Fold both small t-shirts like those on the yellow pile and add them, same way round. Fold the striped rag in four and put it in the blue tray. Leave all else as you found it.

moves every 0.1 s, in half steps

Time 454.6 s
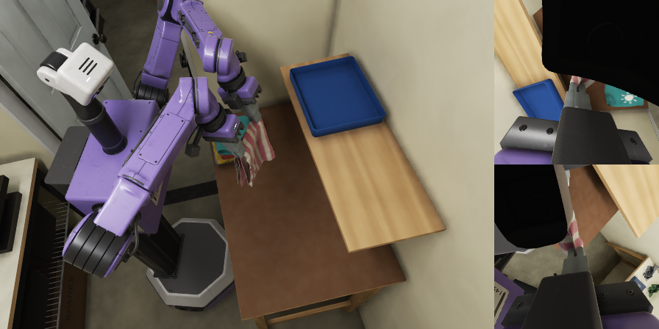C558 R482673371535594495587465465003e425631299 L492673399534593490413535535002e437638478

R513442500487480493500 L493442508487480493500e498504510
R511452499490484494500 L495452507490482494500e499504507
R508462498493488495500 L496464505493486495500e499502503
L497480504
R504490498497496499500
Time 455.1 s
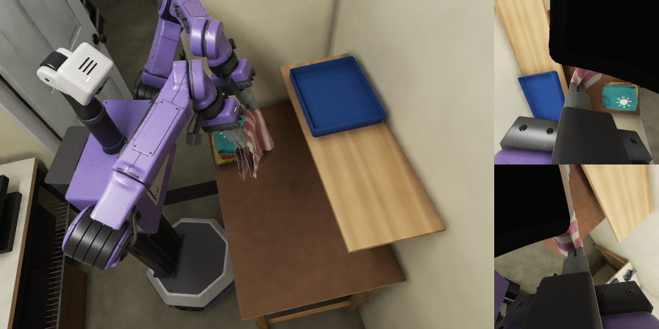C558 R484663371540592493589460478003e425630302 L491664400539591488411541521002e437639480

hold
hold
hold
L500500500
hold
hold
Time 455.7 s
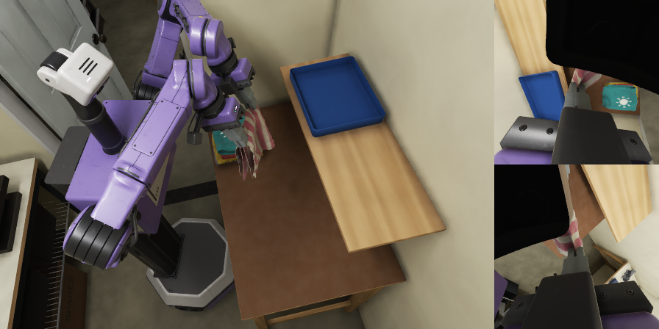C558 R485663371540592493589460479003e425630302 L491663400539591488411541522002e437639480

hold
hold
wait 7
B500500505
B500500517
B500500534
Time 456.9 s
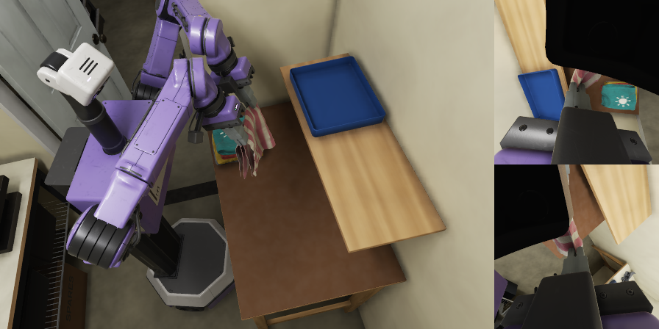C558 R485663373540592494590460481003e426630303 L490663402540591489411541519002e435638481

R499500503 L500500504500498500500 B500500551
R499500507 L499500507 B500500563
B500500570
L498498505 B500500572
B500500570
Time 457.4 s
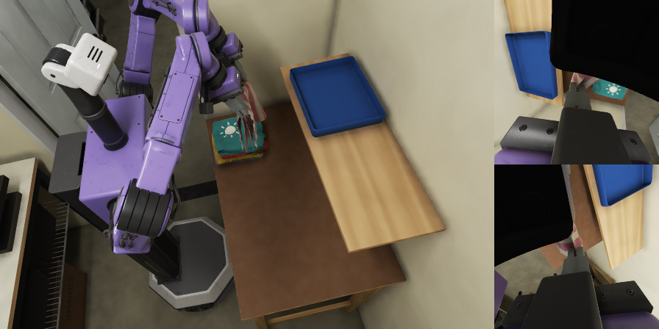C558 R485663398540592503592460502003e443630314 L483663428541591498409541497002e413638490

B500500562
B500500550
L501500497 B500500534
R500500496 B500500517
R502500495
